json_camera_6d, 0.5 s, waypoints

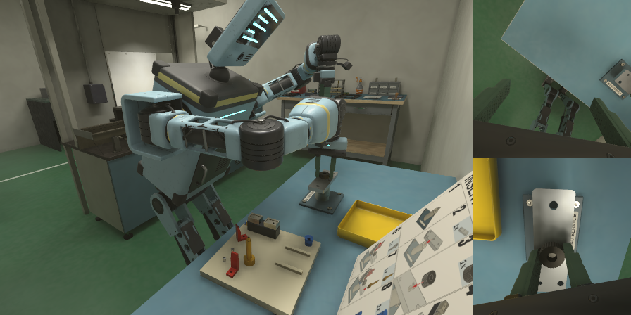R 287 53 792, 4 94 35, -93 -9 35, 31. L 353 -228 984, 4 94 35, -17 35 -92, 110. Base. Camera 434, -4 -94 -34
{"right": {"position": [0.287, 0.053, 0.792], "rotation": [-0.359, 0.341, -0.869, -0.933, -0.091, 0.349], "gripper": 0.031}, "left": {"position": [0.353, -0.228, 0.984], "rotation": [0.985, 0.020, -0.174, -0.170, 0.351, -0.921], "gripper": 0.110}, "base": [0.000, 0.000, 0.000]}

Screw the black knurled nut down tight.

{"right": {"position": [0.287, 0.053, 0.791], "rotation": [-0.400, 0.335, -0.853, -0.916, -0.107, 0.388], "gripper": 0.041}, "left": {"position": [0.353, -0.228, 0.984], "rotation": [0.985, 0.020, -0.174, -0.170, 0.351, -0.921], "gripper": 0.110}, "base": [0.000, 0.000, 0.000]}
